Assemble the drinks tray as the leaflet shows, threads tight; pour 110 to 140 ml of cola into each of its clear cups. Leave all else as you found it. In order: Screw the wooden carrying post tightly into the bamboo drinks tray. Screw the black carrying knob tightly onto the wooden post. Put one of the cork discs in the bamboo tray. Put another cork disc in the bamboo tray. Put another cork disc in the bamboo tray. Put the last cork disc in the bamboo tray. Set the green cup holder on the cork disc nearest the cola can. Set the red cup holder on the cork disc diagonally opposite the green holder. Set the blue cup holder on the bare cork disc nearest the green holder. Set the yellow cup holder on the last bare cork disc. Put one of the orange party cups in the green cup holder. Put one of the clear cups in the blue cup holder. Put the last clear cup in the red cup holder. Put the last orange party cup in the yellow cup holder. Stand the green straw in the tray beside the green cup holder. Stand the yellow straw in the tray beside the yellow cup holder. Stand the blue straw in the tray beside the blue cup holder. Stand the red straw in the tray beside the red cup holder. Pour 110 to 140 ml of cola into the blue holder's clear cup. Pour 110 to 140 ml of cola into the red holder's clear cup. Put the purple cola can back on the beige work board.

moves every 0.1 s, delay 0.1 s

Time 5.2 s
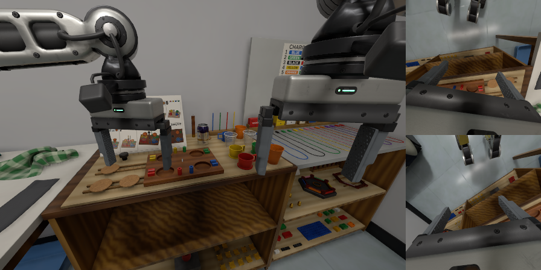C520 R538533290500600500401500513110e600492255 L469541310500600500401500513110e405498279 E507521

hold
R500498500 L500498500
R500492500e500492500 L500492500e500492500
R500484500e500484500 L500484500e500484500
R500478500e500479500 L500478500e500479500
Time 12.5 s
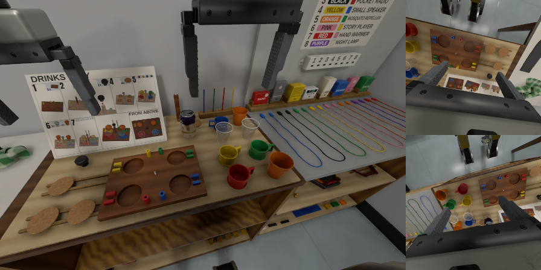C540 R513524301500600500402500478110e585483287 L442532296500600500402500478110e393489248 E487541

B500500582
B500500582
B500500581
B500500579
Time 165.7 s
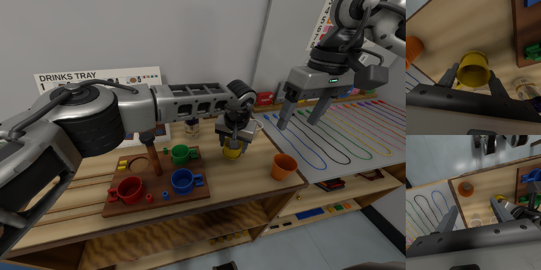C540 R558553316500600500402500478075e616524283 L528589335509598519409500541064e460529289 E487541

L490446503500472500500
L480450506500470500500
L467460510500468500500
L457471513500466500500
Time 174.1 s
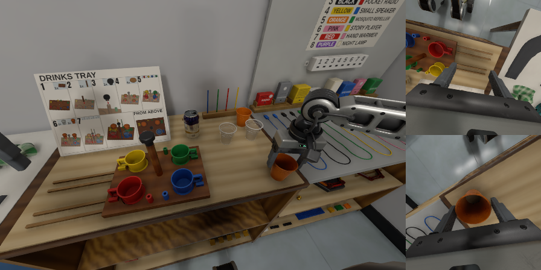C540 R566595318500600500400500507078e622534273 L411552284500600500402500478074e374518226 E487541

hold
R500500500500500500497
hold
R500500500500500500497
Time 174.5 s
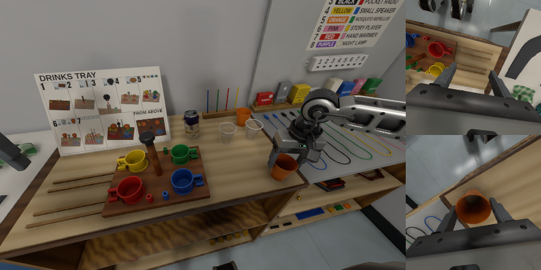C540 R566595317500600500400500507072e622534273 L411552284500600500402500478074e374518226 E487541

hold
R500500500500500500497
hold
hold
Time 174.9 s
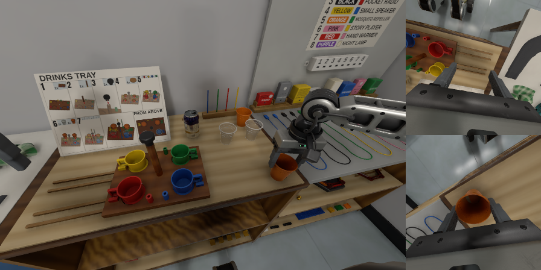C540 R566595317500600500400500507066e622534273 L411552284500600500402500478074e374518226 E487541

R500500500500500500497
hold
hold
R500493500
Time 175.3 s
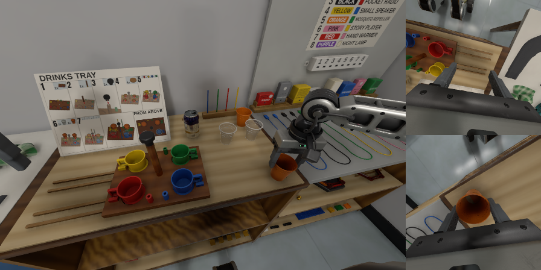C540 R566595317500600500400500507065e622534273 L411552284500600500402500478074e374518226 E487541

R499485500
R494474501500499500500
R487466503500498500500e495492512
R475468505500497500500e488492524
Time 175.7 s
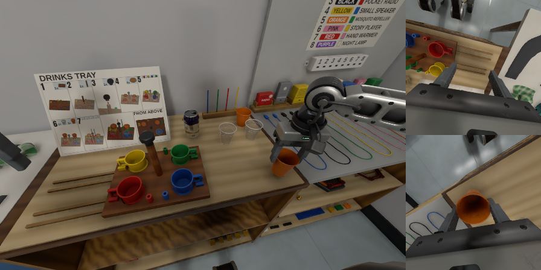C540 R564586318500600500400500506064e622533273 L411553284500600500402500478074e374518226 E487541

R463477507500496500500e479495535
R453488509500496500500e471499542
R448495510500496500500e464499544
R446499510500495500500e460499542
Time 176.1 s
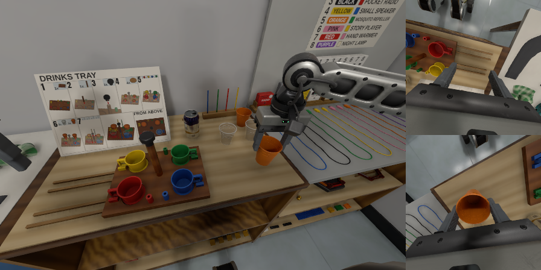C540 R547578321500600500400500501064e613531287 L411553284500600500402500478074e374518226 E487541

R446500510500494500500e458499537
R446501510500494501500e456499533
R446501510500495501500e454499528
R446500510500495500500e452498523
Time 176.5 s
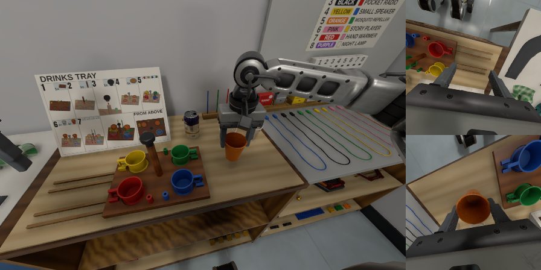C540 R523578326500600500400500492064e594531304 L411553284500600500402500478074e374519226 E487541

R446500510501495500500
R446500510501495501500
R448499510500496501500
R451500510500496501500
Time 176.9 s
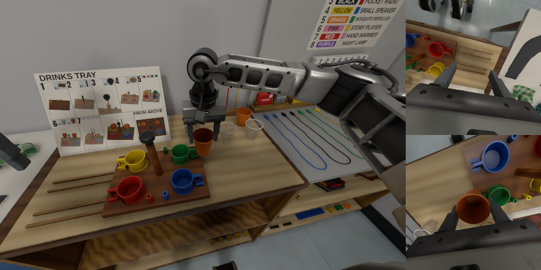C540 R499577330500600500401500485064e572529313 L411552284500600500402500478074e374518226 E487541

R456500509
R468500506501498500500
R481500504
R491500503
